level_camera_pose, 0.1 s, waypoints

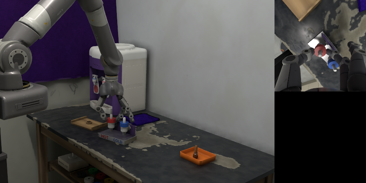R -111 537 1665, 0 100 1, 99 0 16, 33, tips 0 -29 175, 30 96 176, 0 27 177, -30 95 176. Base. Camera 635, 1 24 97, 100 -2 0
R472634666500600501599500516033t500500500i500500500m500500500r500500500 B500500500

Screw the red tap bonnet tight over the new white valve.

R472634666500600501599500517019t500508498m500487497 B501500500
